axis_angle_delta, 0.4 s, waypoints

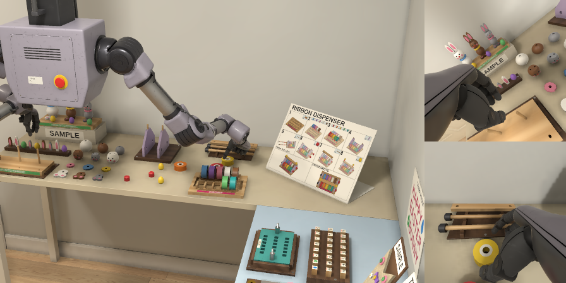R 527 -487 855, 19 46 -87, 92 -40 -2, 41, tips 15 8 124, 24 85 126, 5 43 74, -11 40 66, -27 38 59. L 313 323 975, 0 0 -100, -100 0 0, 20, tips 15 -30 125, 22 -65 126, 5 -64 125, -11 -40 67, -27 -37 59. Base. Camera -1583 -865 1849, 90 19 -40, 21 -98 0

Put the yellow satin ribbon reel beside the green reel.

right position: 0.8 0.2 -1.0; rotation: 0.99 -0.06 -0.12 3.0; gripper: 4.2; thumb: 0.0 0.0 0.0; index: 0.0 0.0 0.0; middle: 0.0 0.0 0.0; ring: 0.0 0.0 0.0; little: 0.0 0.0 0.0
left position: 0.0 0.0 0.0; rotation: -0.92 0.40 0.00 0.1; gripper: 2.0; thumb: 0.0 0.0 0.0; index: 0.0 0.1 0.0; middle: 0.0 0.0 0.0; ring: 0.0 -0.1 0.0; little: 0.0 0.0 0.0
base: 0.0 0.0 0.0
